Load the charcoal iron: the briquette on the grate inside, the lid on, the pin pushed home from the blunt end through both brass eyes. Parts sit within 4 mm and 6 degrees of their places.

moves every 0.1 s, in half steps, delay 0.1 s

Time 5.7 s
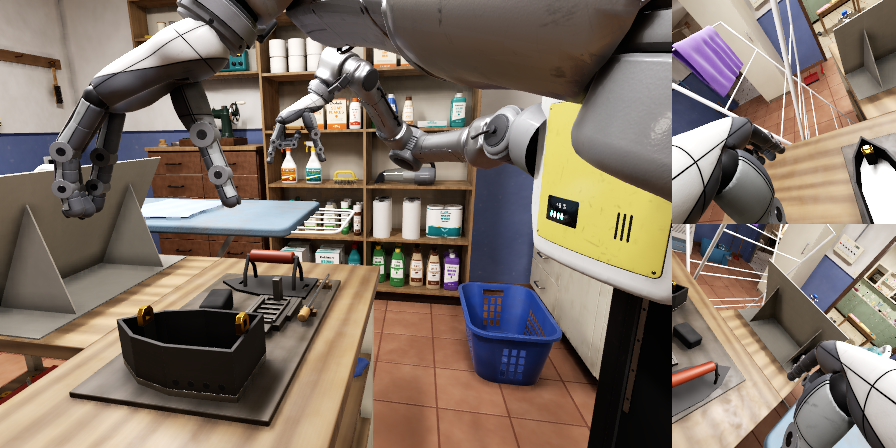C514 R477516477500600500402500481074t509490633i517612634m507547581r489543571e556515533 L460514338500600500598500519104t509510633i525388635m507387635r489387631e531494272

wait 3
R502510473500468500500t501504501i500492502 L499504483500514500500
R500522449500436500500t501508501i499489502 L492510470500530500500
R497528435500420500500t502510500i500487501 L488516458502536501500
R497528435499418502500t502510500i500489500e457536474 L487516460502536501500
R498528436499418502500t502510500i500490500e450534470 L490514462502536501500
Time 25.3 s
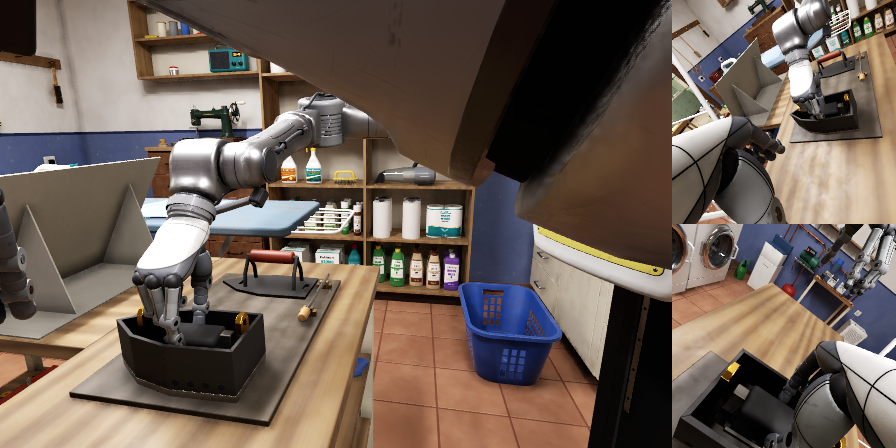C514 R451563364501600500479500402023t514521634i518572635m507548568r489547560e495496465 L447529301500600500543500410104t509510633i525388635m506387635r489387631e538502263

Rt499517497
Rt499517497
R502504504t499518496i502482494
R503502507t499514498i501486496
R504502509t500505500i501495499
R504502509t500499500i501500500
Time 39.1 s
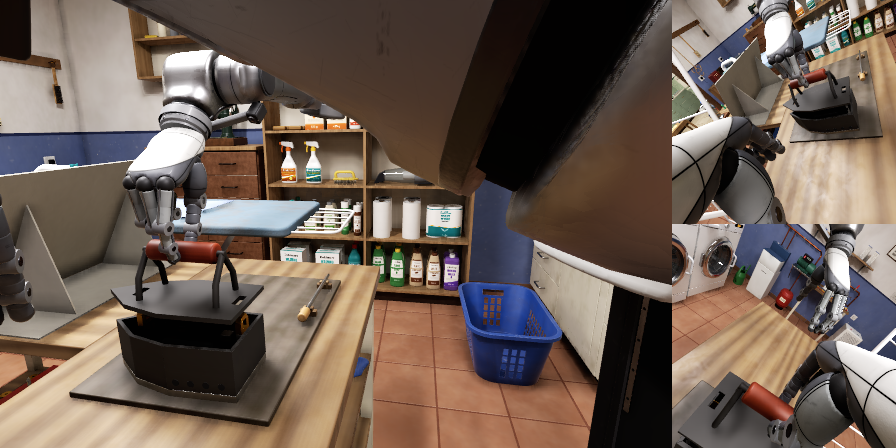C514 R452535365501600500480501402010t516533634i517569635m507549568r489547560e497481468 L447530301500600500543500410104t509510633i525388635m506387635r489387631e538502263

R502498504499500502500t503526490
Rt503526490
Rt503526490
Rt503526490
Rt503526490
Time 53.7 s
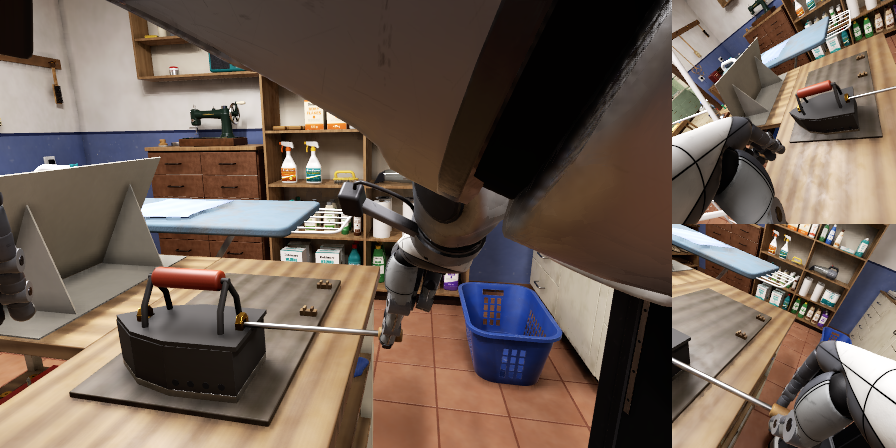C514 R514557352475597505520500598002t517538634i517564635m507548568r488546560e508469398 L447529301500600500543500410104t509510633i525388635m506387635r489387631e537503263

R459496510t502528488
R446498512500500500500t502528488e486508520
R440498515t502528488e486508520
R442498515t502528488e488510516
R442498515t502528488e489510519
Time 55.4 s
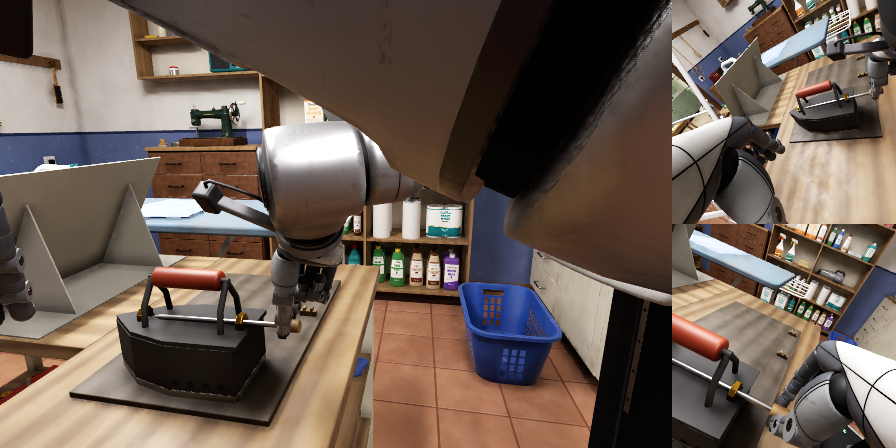C514 R485557358477597505521499598002t517538634i517564635m507548568r488546560e502473407 L447529301500600500543500410104t509510633i525388635m506387635r489387631e538503263

R486498508t501528488
R484498507499498502500t501528488
R484498507t501528488
R485498505t501528488
R483498506t501528488
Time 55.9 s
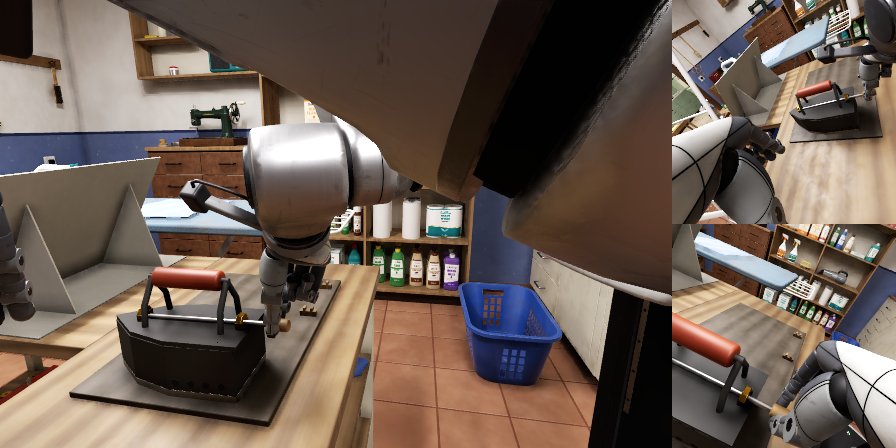C514 R481557359476597505520500598002t517538634i517564635m507548568r488546560e501474408 L447529301500600500543500410104t509510633i525388635m506387635r489387631e538503263

R480498507t501528488
R481498508t501528488
R488498504t501528488
R495498504501500503500t501528488
Rt501528488
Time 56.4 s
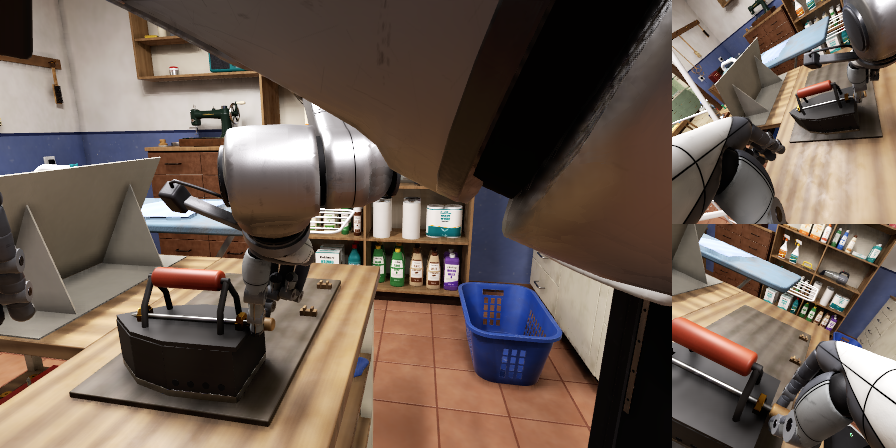C514 R476557360476597505520500598002t517538634i517564635m507548568r488546560e501475409 L447529301500600500543500410104t509510633i525388635m506387635r489387631e538503263

Rt501528488
Rt501528488
Rt501521492i504478491
Rt500507498i501492498
R502496501t500499500i500501500
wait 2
Rt500500499i500500499
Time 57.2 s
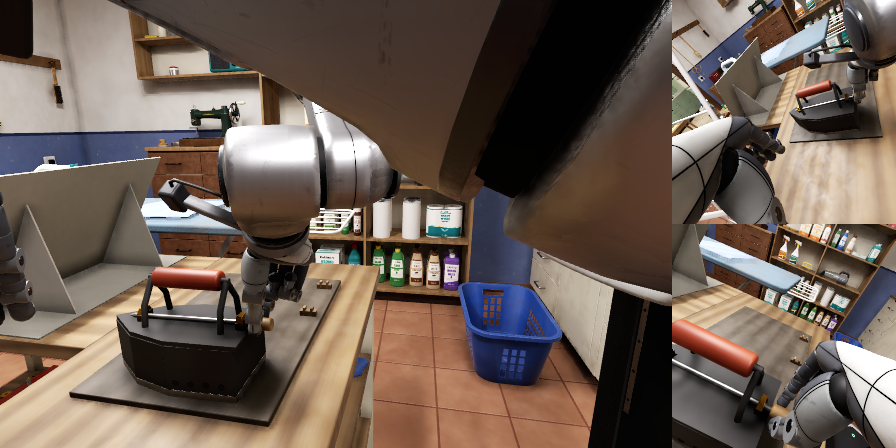C514 R476557360475597505520500598005t516536634i517566636m507548568r488546560e501475409 L447529301500600500543500410104t509510633i525388635m506387635r489387631e538503263

R503496502t500498500i500502500
R511480502t499492500i500507500m500499503r500499503
R521462501m500500505r501498506e508476498
R530452497i499504500m500497506r501497507e512466496
R536450494m499500507r501499507e521454489
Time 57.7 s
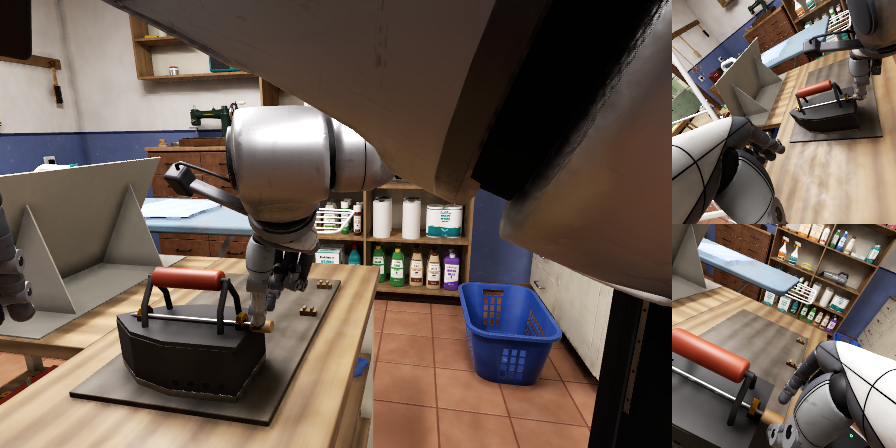C514 R479551360475597505520500598015t515529634i517573635m507547573r489544566e502470409 L447529301500600500543500410104t509510633i525388635m506387635r489387631e538503263

R544448493m499500503e528444484
R552446491m500500502r500500503e529448487
R556444492i500499500m500500502e524458491
R553448492e520466493
R534466497m500500502r500500501
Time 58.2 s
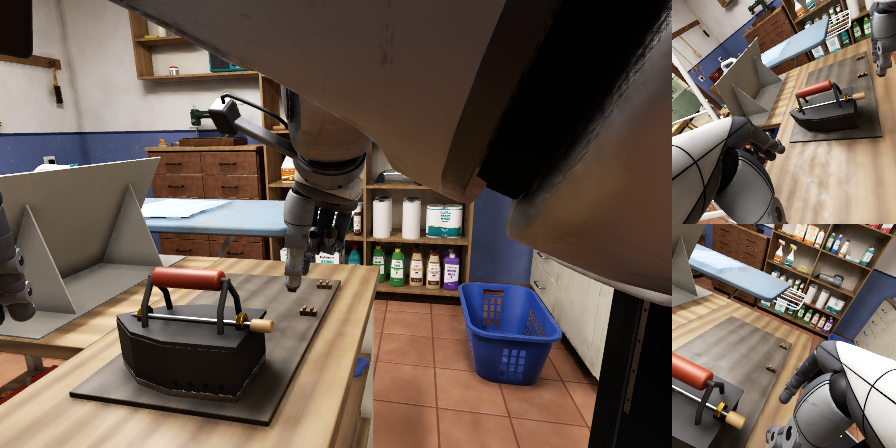C514 R492538357475597505520500598016t515528634i516573636m507546577r490543571e509456407 L447529301500600500543500410104t509510633i525388635m506387635r489387631e537503263

Rm500500502
Rm500500502
R501498503m500501502
hold
hold
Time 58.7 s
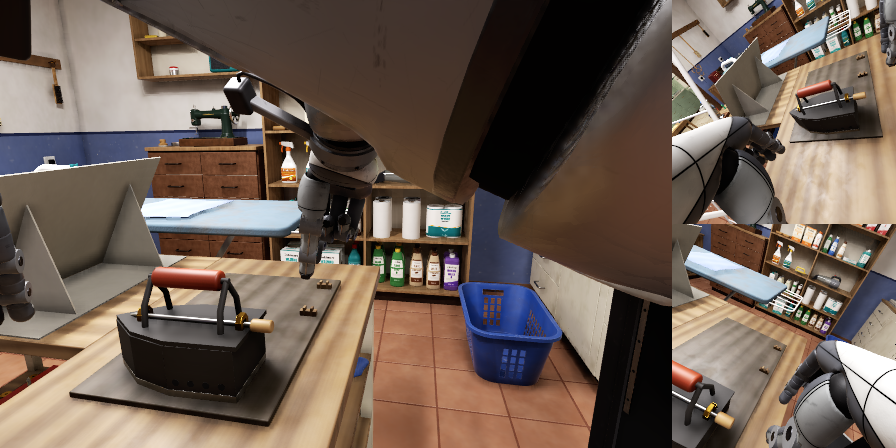C514 R493536357475597505520500598016t515528634i516573636m507547580r490543571e510455407 L447530301500600500543500410104t509510633i525388635m506387635r489387631e537503263

hold
hold
hold
hold
hold
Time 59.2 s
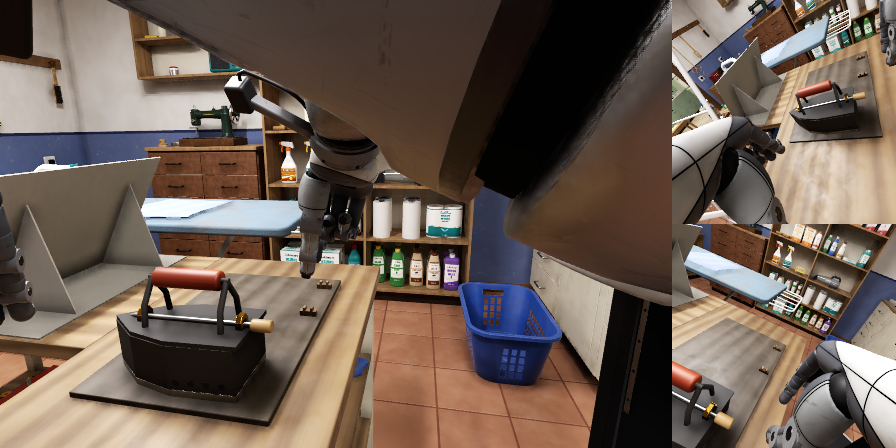C514 R493536357475597505520500598016t515528634i516573636m507547580r490543571e510455407 L447529301500600500543500410104t509510633i525388635m506387635r489387631e537503263

hold
hold
hold
hold
hold
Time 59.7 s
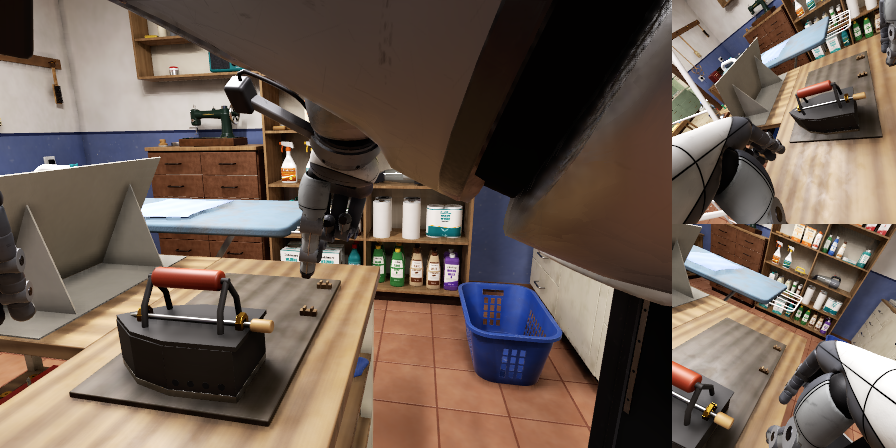C514 R493536357475597505520500598016t515528634i516573636m507547580r490543571e510455407 L447529301500600500543500410104t509510633i525388635m506387635r489387631e538503263

done
